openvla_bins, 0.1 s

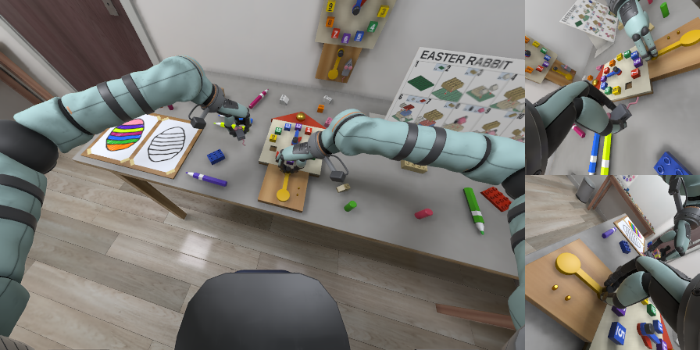R 74 -16 508, -5 47 88, -96 -26 9, 10, tips 12 27 104, 18 49 105, 3 50 105. L -66 -127 518, 0 49 87, -94 30 -17, 10, tips 13 -22 104, 13 -53 105, 6 -37 53. Base. Head 0 45. Camera 1234, 0 -49 -87

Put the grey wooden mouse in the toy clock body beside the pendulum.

128 128 128 128 128 128 27 128 121 130 129 130 130 128 130 129 128 128 128 128 128 128 0 128 128 128 128 128 128 128 128 128 128 128 128 128 128
